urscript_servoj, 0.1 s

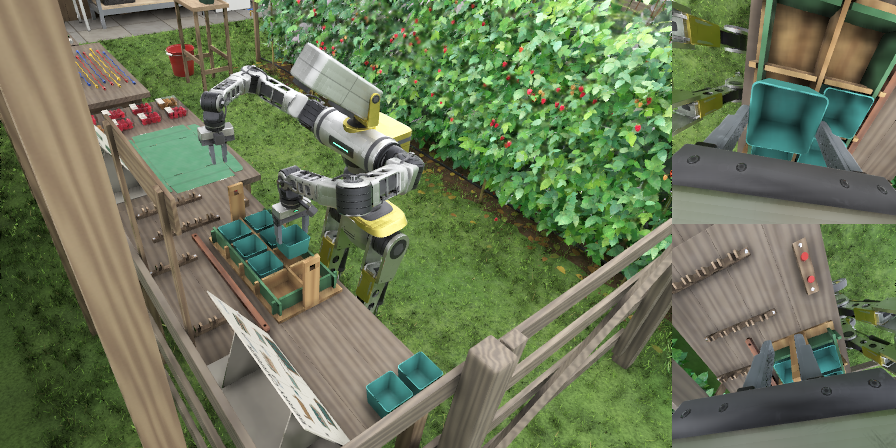R joints 132 76 -121 116 -77 95 -40, 360 -347 243, 0 0 -100, -98 20 0, 28. L joints 105 20 -109 119 97 -71 2, 322 32 141, -1 0 -100, 100 -5 -1, 84. Torso joints 467. Base. Camera 993 1015 1105, -52 -60 -61, -78 63 4
servoj([2.3067, 1.3313, -2.1126, 2.0251, -1.3461, 1.6578, -0.7066]) # right
rq_move(191) # right
servoj([1.8366, 0.3519, -1.9009, 2.0704, 1.6898, -1.2454, 0.0404]) # left
rq_move(59) # left
set_torso([0.467])
set_base([0.000, 0.000, 0.0000])

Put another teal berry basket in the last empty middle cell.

servoj([2.3063, 1.3307, -2.1125, 2.0240, -1.3457, 1.6577, -0.7070]) # right
servoj([1.8219, 0.3487, -1.9121, 2.0656, 1.6694, -1.2354, 0.0426]) # left
rq_move(63) # left
